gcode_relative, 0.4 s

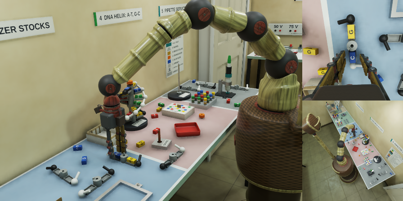R 677 330 36, 1 0 -100, 35 94 0, 44. Base. Camera 291 1211 603, 24 -91 -35, -97 -23 -5

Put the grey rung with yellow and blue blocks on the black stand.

G91 G1 X-22.8 Y6.5 Z40.1 A-6.0 B-14.3 C0.6 S43.5
